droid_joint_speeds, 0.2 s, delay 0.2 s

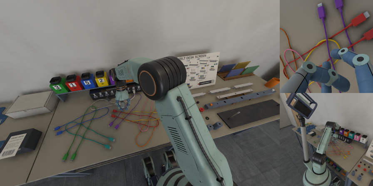R joints -21 35 80 8 76 24, 420 220 80, -41 5 -91, 91 -8 -41, 26, tips 0 28 102, 15 9 147, -15 9 147. Torso joints 146. Base. Camera 60 192 644, 64 -16 -75, -24 -97 0

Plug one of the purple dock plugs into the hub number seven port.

[-0.03, -0.33, 0.75, 0.49, -0.81, 1.00, 0.82, 0.000, 0.000, 0.000, 0.000, 0.000, 0.000, 0.000, 0.000, 0.000, 0.000, 0.000, 0.000, 0.00]
